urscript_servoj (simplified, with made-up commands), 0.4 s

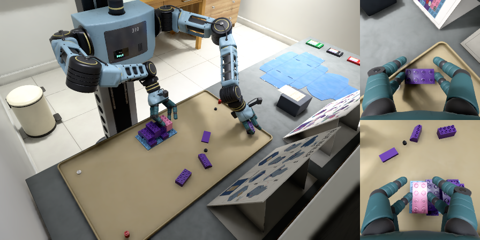R joints 101 14 -116 127 -132 82 31, 404 -10 81, 62 2 -78, 2 -100 0, 48, tips 19 -32 131, 19 32 131, -19 21 130, -19 -22 130. L joints 93 31 -120 76 -121 72 20, 629 312 39, 38 50 -78, 80 -61 0, 51, tips 19 33 131, 19 -34 131, -19 -38 131, -19 38 131. Torso joints 617. Base. Camera 987 -468 805, -53 48 -70, 64 77 4
right: servoj([1.7628, 0.2506, -2.0244, 2.2233, -2.3006, 1.4386, 0.5449])
right: rq_move(146)
right: set_thumb([0.019, -0.032, 0.131])
right: set_index([0.019, 0.032, 0.131])
right: set_middle([-0.019, 0.021, 0.130])
right: set_ring([-0.019, -0.022, 0.130])
left: servoj([1.6268, 0.5488, -2.1012, 1.3188, -2.1104, 1.2480, 0.3541])
left: rq_move(139)
left: set_thumb([0.019, 0.033, 0.131])
left: set_index([0.019, -0.034, 0.131])
left: set_middle([-0.019, -0.038, 0.131])
left: set_ring([-0.019, 0.038, 0.131])
set_torso([0.617])
set_base([0.000, 0.000, 0.0000])

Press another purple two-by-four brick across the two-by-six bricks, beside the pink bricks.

right: servoj([1.7645, 0.2499, -2.0227, 2.2286, -2.3015, 1.4438, 0.5495])
right: rq_move(138)
right: set_thumb([0.019, -0.034, 0.131])
right: set_index([0.019, 0.033, 0.131])
right: set_middle([-0.019, 0.014, 0.126])
right: set_ring([-0.019, -0.016, 0.126])
left: servoj([1.6343, 0.5466, -2.1137, 1.3218, -2.1036, 1.2419, 0.3590])
left: rq_move(255)
left: set_thumb([0.019, 0.009, 0.124])
left: set_index([0.019, 0.004, 0.117])
left: set_middle([-0.019, 0.005, 0.117])
left: set_ring([-0.019, -0.004, 0.117])
